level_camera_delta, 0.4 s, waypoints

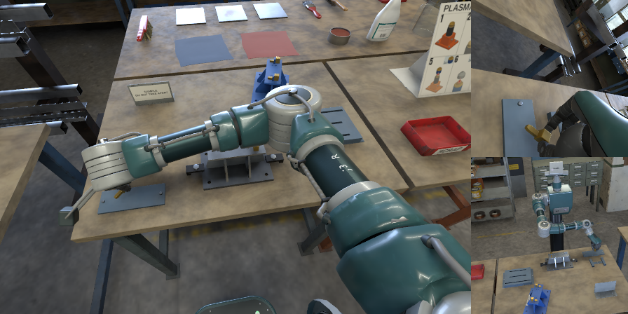R -289 502 275, 8 99 15, -86 -1 52, 3, tips 15 33 124, 16 57 125, 7 44 65, -10 41 57, -21 41 52. Base. Head -10 54. Camera 554, 0 81 59, 100 0 0

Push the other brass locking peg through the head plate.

R508495501500510500497t501507498i502492497m500501498r499502499l500501499 E500500
